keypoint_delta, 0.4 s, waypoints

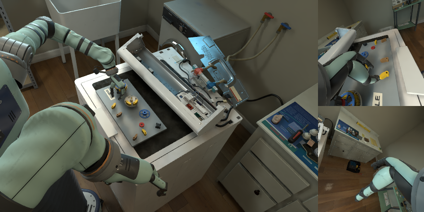R 2 440 159, 0 100 0, 100 0 -9, 81, tips 13 -10 103, 18 89 104, 3 90 105. L -119 897 768, -16 92 -36, -91 0 41, 14, tips 13 -21 104, 13 -58 105, 6 -37 62. Base. Camera 969, 9 77 63, 99 -11 0

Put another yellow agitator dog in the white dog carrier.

R501500500 L491532490509501494502501501t500498500i500502500m500500499 B500500500
